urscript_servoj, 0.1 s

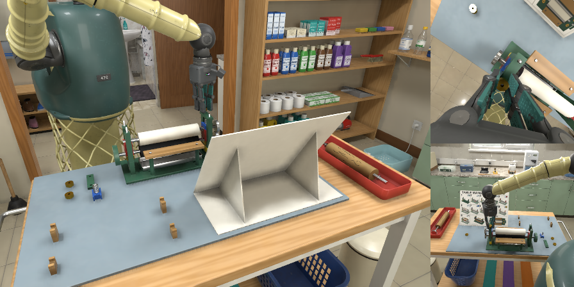R joints 123 6 61 96 -57 -65 71, 670 173 1065, 0 1 -100, 5 -100 -1, 20. Torso joints 665. Base. Camera 1475 -446 1439, -68 57 -46, 64 77 0
servoj([2.1405, 0.1125, 1.0610, 1.6834, -0.9988, -1.1351, 1.2417])
rq_move(209)
set_torso([0.665])
set_base([0.000, 0.000, 0.0000])

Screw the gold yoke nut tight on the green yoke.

servoj([2.2058, 0.0711, 0.9814, 1.6827, -0.9106, -1.0768, 1.6847])
rq_move(215)
set_base([0.000, 0.000, 0.0001])
